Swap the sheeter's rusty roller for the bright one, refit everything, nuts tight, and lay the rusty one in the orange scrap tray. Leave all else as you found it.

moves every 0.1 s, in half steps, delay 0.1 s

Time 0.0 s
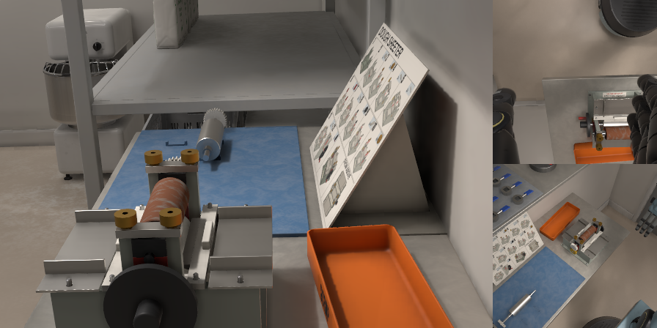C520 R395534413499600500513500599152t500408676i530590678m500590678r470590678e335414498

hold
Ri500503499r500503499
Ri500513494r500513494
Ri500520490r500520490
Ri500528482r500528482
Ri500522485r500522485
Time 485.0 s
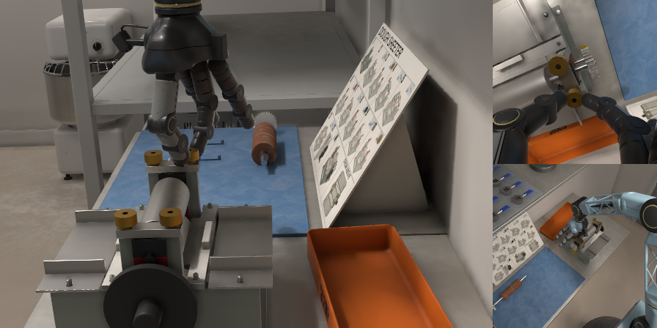C520 R476576480500600500555500583017t500478675i530612667m500519678r470612667e388433497

R498500501501602502500i500492505r500494504
R498498501501602502500t500518493i500492505r500494504
R498498501500602500500r500498501
R500500500500600500500
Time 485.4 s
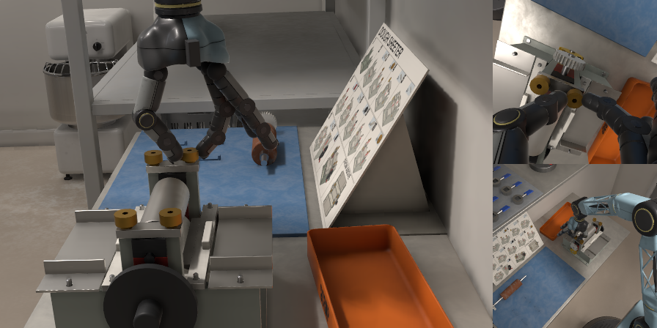C520 R476576480500600500597500523017t500478675i530603673m500519678r470604672e392432505

R500500500500600500500r500500499
R498500501500602500500r500498501
R498500501500602500500r500496502
R498500501501600502500r500495503
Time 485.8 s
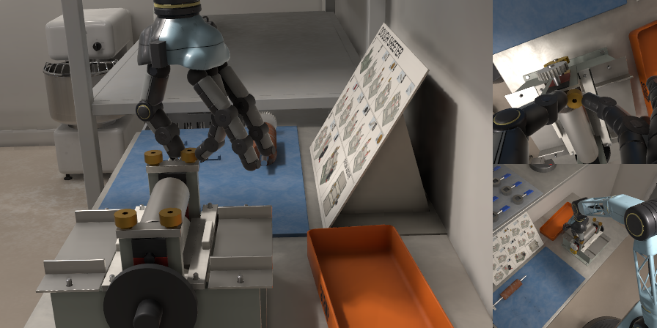C520 R476576480500600500587500450017t500478675i530600675m500519678r470603672e395431514

R498500501501600502500
R500500503501602502500
R498500501501602502500
R498500501501602502500
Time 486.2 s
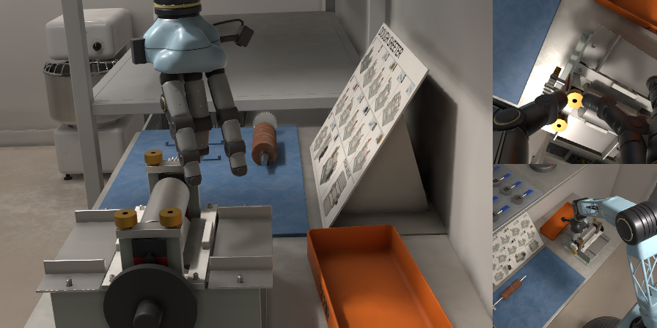C520 R476576480500600500530500405017t500478675i530600675m500519678r470599675e399431522

R500500503500600500500
R500500503500600500500e516506536
R500500503501602502500
R500502503501602502500
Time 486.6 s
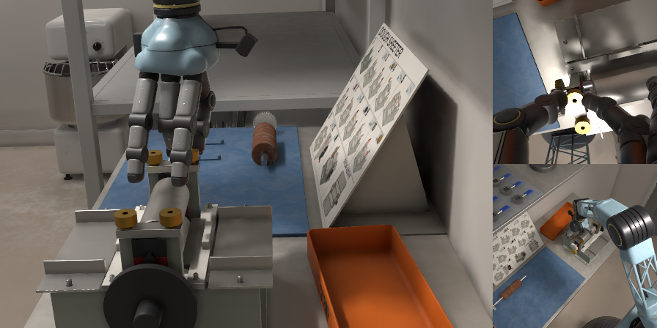C520 R476576480500600500457500410017t500478675i530600675m500519678r470599675e403432530

R500502503501600502500
R500500503501600502500
R500502503501598502500
R500502503500598500500
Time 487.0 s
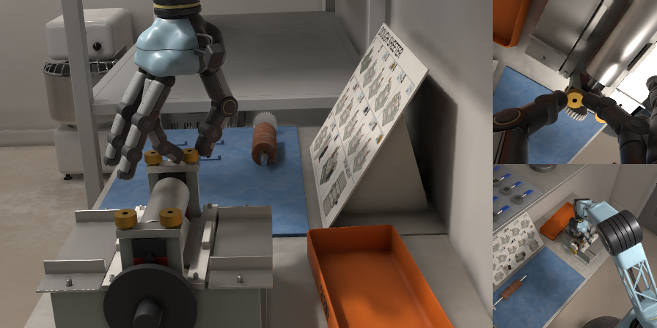C520 R476576480500600500407500463017t500478675i530600675m500519678r470599675e407435538

R500502503500596500500
R501502502501596502500
R501502502501596502500
R500502503501592502500t500514495m500477490
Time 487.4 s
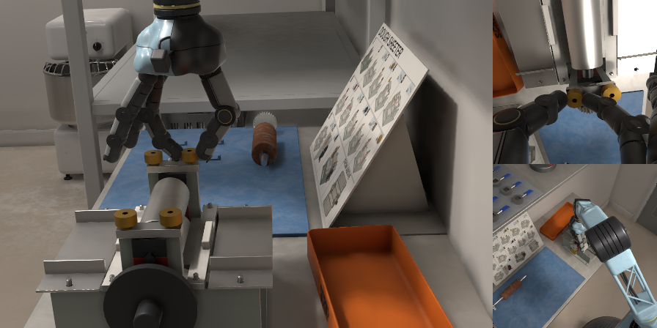C520 R476576480500600500405500533017t500478675i530600675m500519678r470599675e411438547

R500502503500560500500t500505498m500491497
R500502500498524501500t500500499m500501500
Rt500499500
Rm500501500
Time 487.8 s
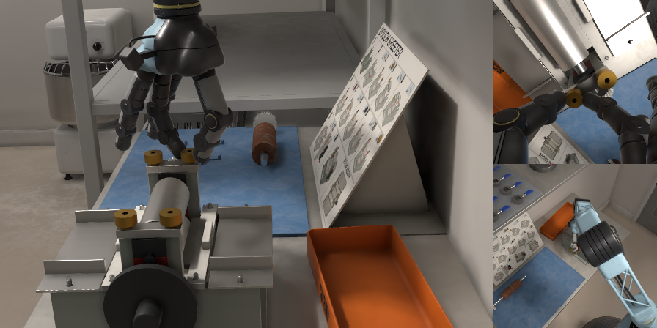C520 R476576480500600500424500564020t500477675i530600675m500520678r470599675e414441553

Rt500499500
Rt500498500m500502500
Rt500494500i500507496m500506500r500507496
Rt500493500i500514491m500507500r500514491
Rt500496500i500518488m500504500r500515490
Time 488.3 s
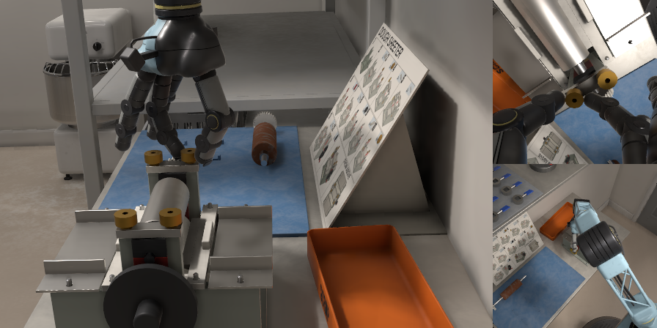C520 R476576480500600500423500564027t500473676i530603673m500524678r470601674e414442553

Rt500499500i500517488r500515490
Ri500512491r500514490
Ri500507494r500510492
hold
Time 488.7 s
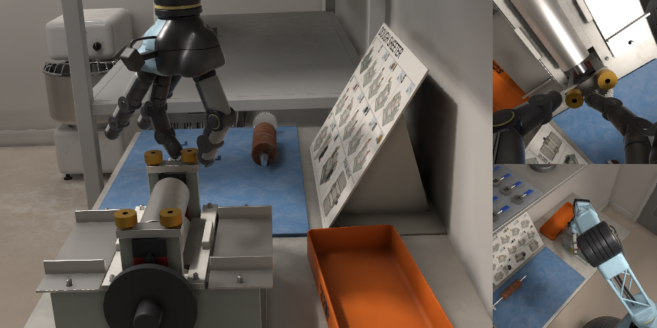C520 R476576480500600500423500564033t500471676i530621660m500527678r470621661e414442553

Ri500502498r500504496
hold
R500492500500492500500i500501499
R500486500500480500500
R500484500500452500500
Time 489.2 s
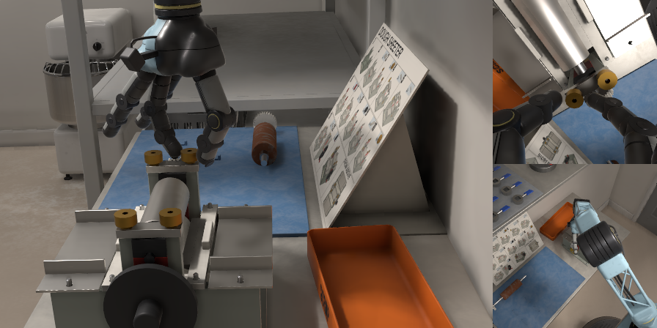C520 R476576480500600500422500562032t500471676i530624658m500527678r470621660e414441553

R498488501500420500500
R500494500500404500500
R500496500500402497500
R500498500502402499500
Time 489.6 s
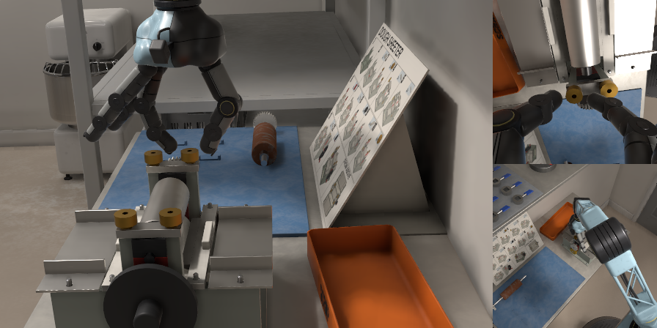C520 R476573480500600500401500516032t500471676i530625657m500527678r470621660e410437547

R500498500500402500500
R500500500499402498500
R500500500499402498500
R499498498499402498500
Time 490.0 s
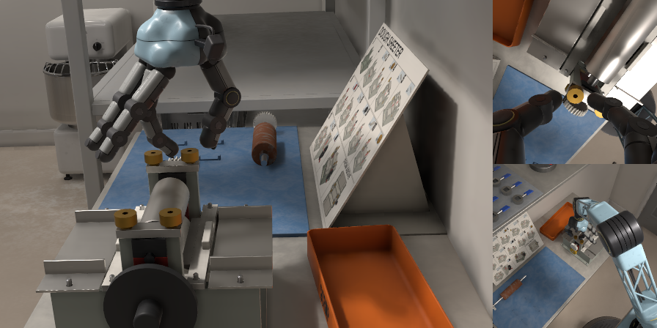C520 R476574480500600500415500447032t500471676i530625657m500527678r470621660e405434538

R500498500500402500500
R500500500500402500500
R500498500500402500500
R500498500500402500500
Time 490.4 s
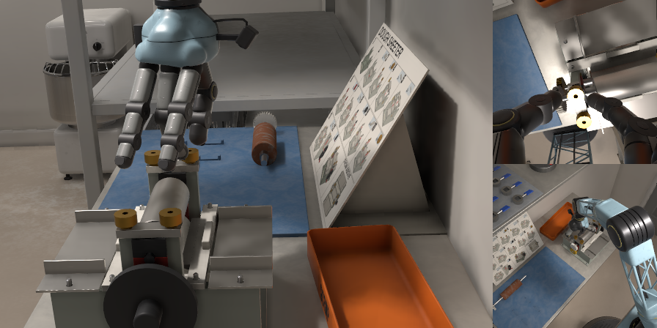C520 R476573480500600500472500404032t500471676i530625657m500527678r470621660e402431531

R500500500500402500500
R500500500500402500500
R499500498502402499500e479496455
R500500500502402499500
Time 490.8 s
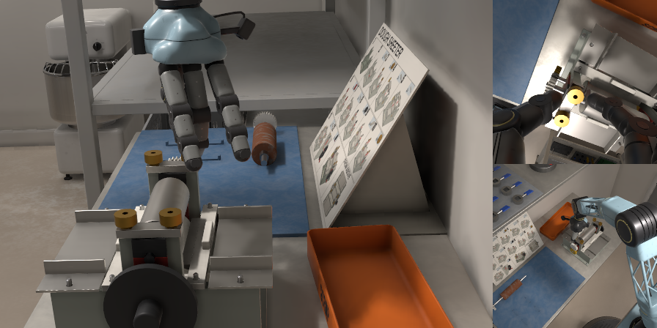C520 R476573480499600499543500410032t500471676i530625657m500527678r470621660e398430523

R499500498500402500500
R500498500499402498500
R500498500499402498500
R499498498500402500500
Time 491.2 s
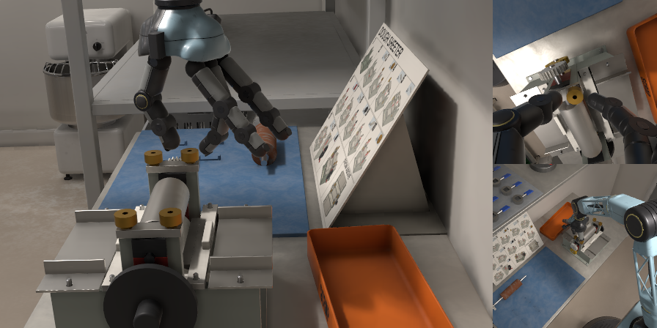C520 R476574480500600500592500462032t500471676i530625657m500527678r470621660e394430515

R500500500500402500500
R500500500500402500500
R498500501500402500500
R500500500500402500500
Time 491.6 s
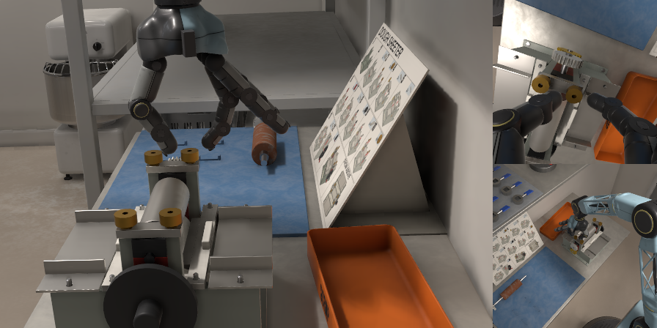C520 R476573480500600500594500533032t500471676i530625657m500527678r470621660e391430507

R500504500500402500500
R499508498500402500500
R499512498500414500500
R500514500500434500500r500504497e491514463
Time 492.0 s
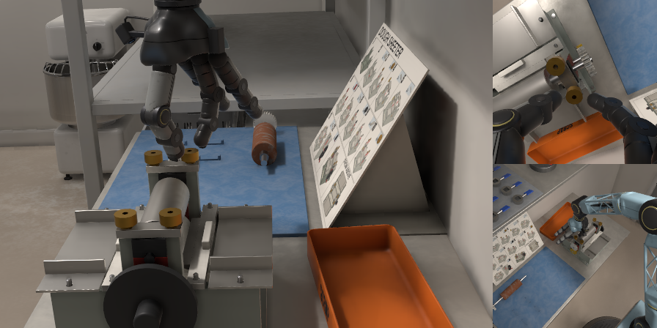C520 R476574480500600500548500587032t500471676i530625657m500527678r470621660e388432499

R500512500500460500500t500503500m500496500
R500506500500482500500t500505500m500495500
Rm500495500
Rt500504500m500495500
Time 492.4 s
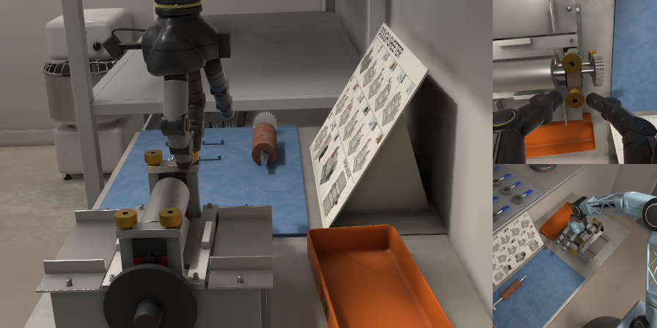C520 R476576480500600500516500599028t500473676i530625657m500524678r470624658e387434494

Rt500504500m500495500
Rt500504500m500495500
Rt500501500m500498499
Rt500507497i500496503m500487495r500496503
Rt500514494i500493506m500477489r500493506
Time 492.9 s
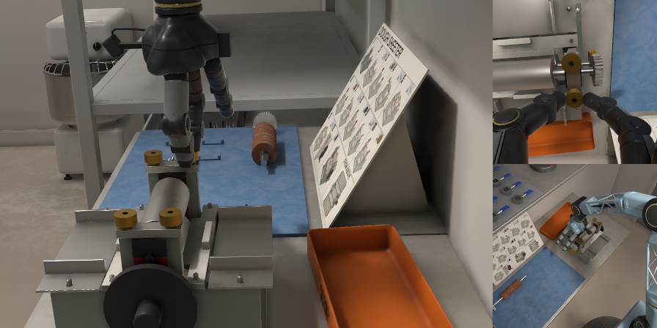C520 R476576480500600500516500599020t500476676i530625657m500520679r470625657e387434494

Rt500518492i500493506m500471486r500493506
R500498500500526500500i500492506m500472487r500492506
R500498500500566500500t500518493i500492506r500492506
R500498500500594500500i500492506r500492506
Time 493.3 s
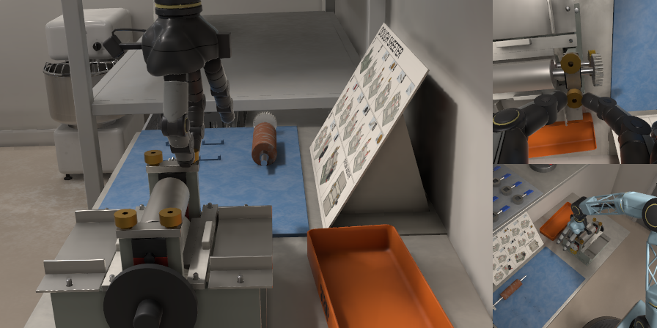C520 R476577480500600500523500597017t500478675i530617663m500519677r470617663e388434494

R500498500500602500500i500492505r500492505
R500498500500602500500i500492505r500492505
R500498500500602500500i500492505r500492505
R498498501500602500500i500492505r500492505
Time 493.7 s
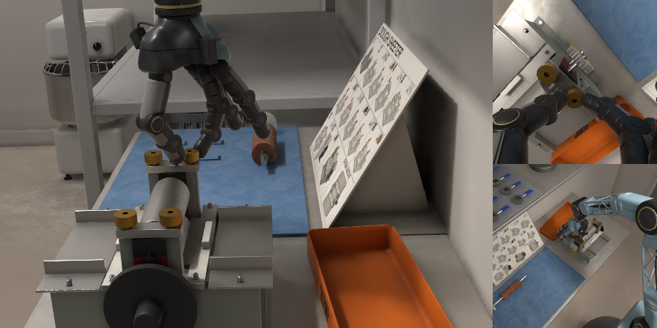C520 R476577480500600500581500558017t500478675i530607670m500519677r470607670e391432503

R498500501500600500500
R500500500500600500500
R501498502501600502500
R500500503501602502500
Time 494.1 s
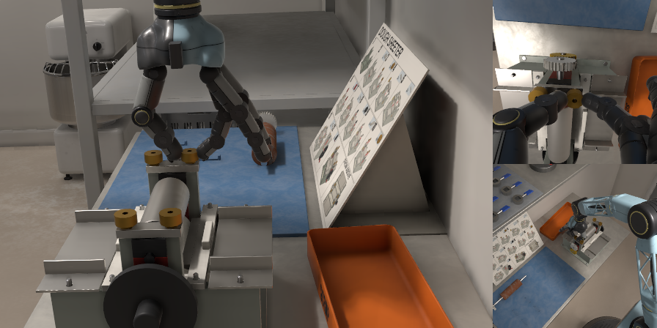C520 R476576480500600500599500488017t500478675i530600675m500519677r470600675e394431511

R498500501500602500500
R500500503500600500500
R500500503500600500500
R500500503501602502500
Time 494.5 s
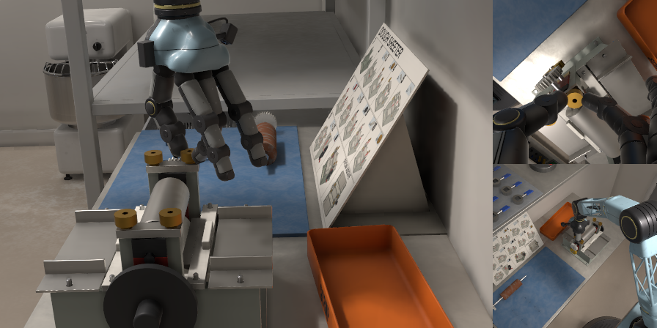C520 R476576480500600500564500423017t500478675i530599675m500519677r470599675e398431519

R500500503501602502500
R500500503501600502500
R500500503500600500500
R500500503500602500500
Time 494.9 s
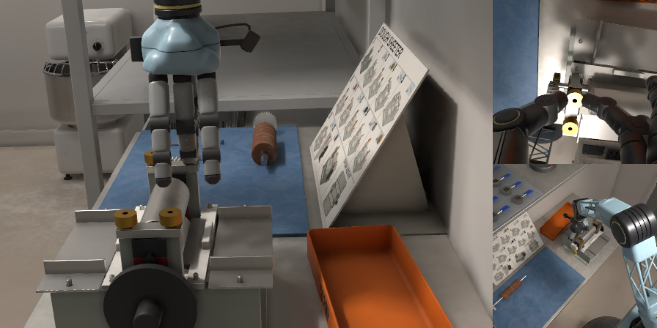C520 R476576480500600500495500400017t500479675i530599675m500519677r470599675e402432528

R500500503501602502500
R500502503501600502500
R500502503501600502500
R500502503500600500500
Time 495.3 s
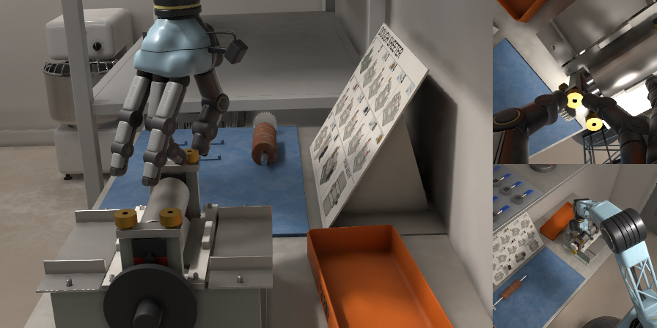C520 R476576480500600500428500430017t500479675i530599675m500519677r470599675e406434536

R500502503501598502500
R500502503501596502500
R501502502501596502500
R500502503500596500500
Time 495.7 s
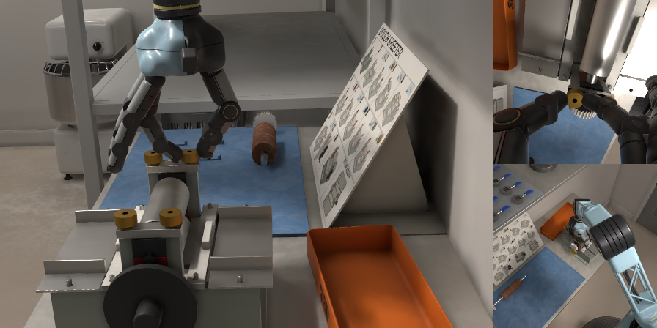C520 R476576480500600500400500496017t500479675i530599675m500519677r470599675e410438545

R500502503500596500500
R500502503501582502500t500510496m500482493
R501502502501546502500t500502499m500497499
Rt500499500m500501500
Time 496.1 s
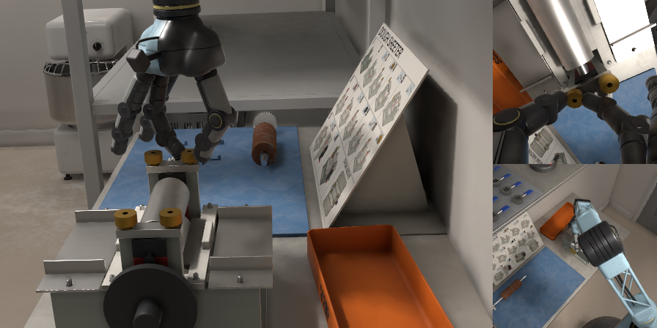C520 R476576480500600500419500559017t500478675i530599675m500519677r470599675e414442553

hold
Rt500499500m500501500
hold
Rt500496500m500503500
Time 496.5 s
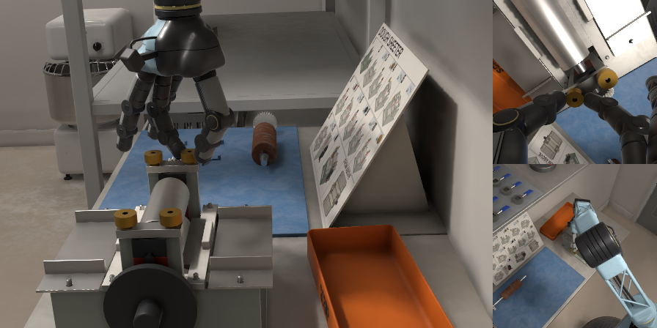C520 R476576480500600500423500564021t500477675i530599675m500521678r470599675e415443554

Rt500495500m500504500
hold
Rt500498500i500511493m500503500r500511493
Ri500514491r500518488
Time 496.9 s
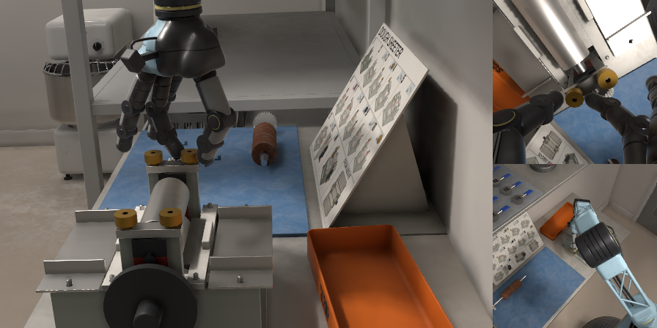C520 R476576480500600500423500564029t500472675i530599675m500525678r470600675e415443554

Ri500515490r500519487
Ri500515489r500515489
Rt500499500i500512490r500509492
Ri500509493r500506495
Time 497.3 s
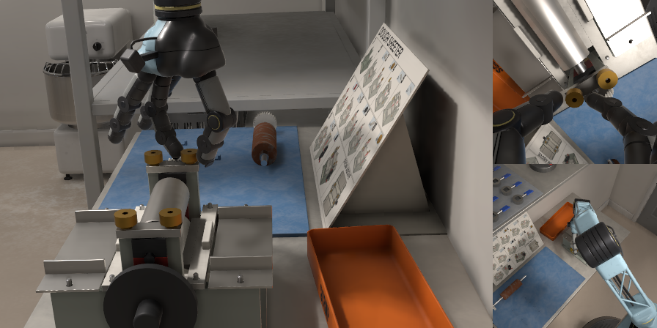C520 R476576480500600500423500564031t500472675i530617663m500526678r470620661e415443554

R500498500500496500500i500505496
R500490500500488500500
R500484500500470500500
R498486501499438498500i500501499
